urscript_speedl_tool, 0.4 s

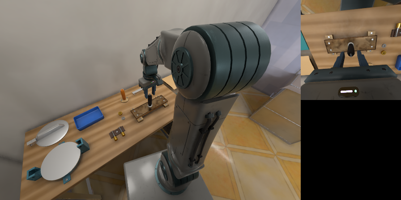R -2 448 453, 0 100 -1, -82 -1 -57, 40. Camera 580, 0 74 67, 100 0 0

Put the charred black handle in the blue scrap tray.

speedl(in_tool([0.002, 0.001, 0.099, 0.00, 0.00, 0.00]), a=5)
rq_move(163)
